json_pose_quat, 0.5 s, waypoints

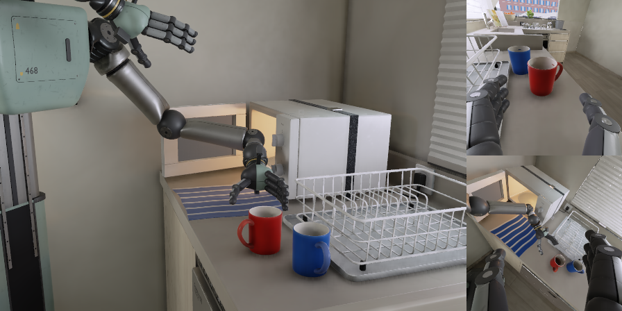R 468 52 463, 31 76 -57, 93 -11 35, 126, tips 0 -75 145, 23 74 147, 0 74 147, -23 74 147. L 645 199 88, 46 -85 -28, -88 -47 -2, 119, tips 0 69 145, 23 -67 146, 0 -67 147, -23 -67 147. Camera 1093 -802 466, -45 86 -23, 88 47 1
{"right": {"position": [0.468, 0.052, 0.463], "rotation": [0.168, -0.609, -0.644, -0.431], "gripper": 0.126, "thumb": [0.000, -0.075, 0.145], "index": [0.023, 0.074, 0.147], "middle": [0.000, 0.074, 0.147], "ring": [-0.023, 0.074, 0.147]}, "left": {"position": [0.645, 0.199, 0.088], "rotation": [0.304, 0.683, -0.415, 0.519], "gripper": 0.119, "thumb": [0.000, 0.069, 0.145], "index": [0.023, -0.067, 0.146], "middle": [0.000, -0.067, 0.147], "ring": [-0.023, -0.067, 0.147]}}

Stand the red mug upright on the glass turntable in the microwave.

{"left": {"position": [0.659, 0.181, 0.078], "rotation": [0.306, 0.679, -0.408, 0.527], "gripper": 0.108, "thumb": [0.000, 0.058, 0.147], "index": [0.023, -0.062, 0.148], "middle": [0.000, -0.062, 0.148], "ring": [-0.023, -0.062, 0.148]}}
